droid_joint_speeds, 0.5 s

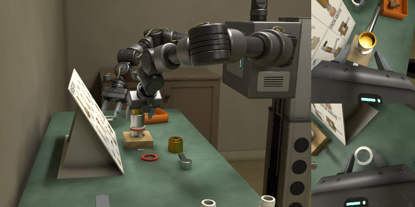R joints 89 32 -107 93 -35 -3 -89, 629 -100 876, 33 52 -79, 85 -52 1, 53. L joints 98 45 -109 115 -36 5 -97, 515 131 930, 14 -62 -77, -97 -23 0, 72. Torso joints 696. Base. Camera 591 1472 1281, -10 -97 -22, -100 10 1

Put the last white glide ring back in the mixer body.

[0.30, -0.23, 0.15, 0.29, -0.29, -0.11, 0.56, 0.61, 0.12, 0.28, -0.07, 0.05, -0.08, 0.20, -0.17, 0.35, -0.001, 0.000, 0.000, 0.000]
